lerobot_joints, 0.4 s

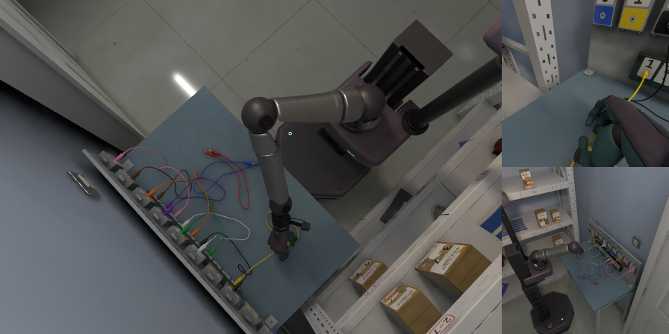R joints 31 72 46 107 -7 -9 -21, 517 196 42, -17 48 -86, 95 32 0, 8, tips 18 30 106, 18 64 108, 6 43 74, -10 40 66, -22 39 60. Torso joints 746. Base. Camera 570 37 1497, -10 -11 -99, -74 68 0
{"j1.pos": 30.8, "j2.pos": 72.2, "j3.pos": 45.5, "j4.pos": 107.1, "j5.pos": -7.5, "j6.pos": -9.4, "j7.pos": -20.7, "grip.pos": 8, "thumb_x.pos": 17.8, "thumb_y.pos": 30.4, "thumb_z.pos": 106.3, "index_x.pos": 17.8, "index_y.pos": 63.6, "index_z.pos": 107.8, "middle_x.pos": 6.0, "middle_y.pos": 43.4, "middle_z.pos": 74.0, "ring_x.pos": -9.6, "ring_y.pos": 40.4, "ring_z.pos": 66.0, "little_x.pos": -21.5, "little_y.pos": 39.3, "little_z.pos": 59.9, "t1.pos": 745.7, "forward.pos": 0.0, "left.pos": 0.0, "turn_left.pos": 0.0}

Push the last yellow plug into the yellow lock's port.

{"j1.pos": 31.3, "j2.pos": 74.5, "j3.pos": 45.8, "j4.pos": 105.7, "j5.pos": -9.3, "j6.pos": -8.4, "j7.pos": -21.7, "grip.pos": 9, "thumb_x.pos": 17.7, "thumb_y.pos": 29.9, "thumb_z.pos": 106.3, "index_x.pos": 17.7, "index_y.pos": 63.3, "index_z.pos": 107.7, "middle_x.pos": 5.7, "middle_y.pos": 43.8, "middle_z.pos": 73.8, "ring_x.pos": -9.5, "ring_y.pos": 40.4, "ring_z.pos": 66.1, "little_x.pos": -21.4, "little_y.pos": 39.3, "little_z.pos": 60.0, "t1.pos": 745.7, "forward.pos": 0.1, "left.pos": 0.0, "turn_left.pos": 0.0}
